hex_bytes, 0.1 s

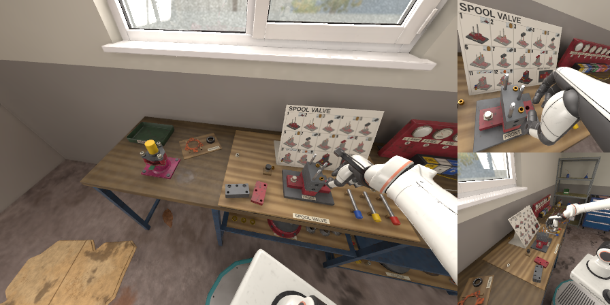R 410 517 343, -17 96 22, 75 -2 67, 6, tips 24 47 155, 26 86 156, 9 61 103, -14 57 89, -30 56 81. Base. Camera 687, 0 73 69, 100 0 0

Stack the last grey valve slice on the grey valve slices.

800800800800800800E938008008008008008008008008008038047EA800800800800800800
